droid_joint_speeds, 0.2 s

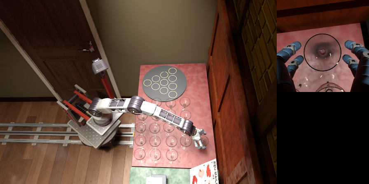R joints -20 56 59 9 36 74, 1106 309 118, 43 25 -87, 50 -87 0, 95, tips 18 -55 147, 18 56 147, -18 56 147, -18 -56 147. Torso joints 312. Base. Camera 1355 -383 1852, -45 36 -82, 76 64 -13

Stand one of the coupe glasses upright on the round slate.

[0.00, 0.06, 0.04, 0.02, -0.11, -0.03, 0.37, 0.000, 0.008, 0.000, 0.000, -0.035, 0.000, 0.000, -0.035, 0.000, 0.000, 0.035, 0.000, 0.000, 0.000, 0.000, 0.00]
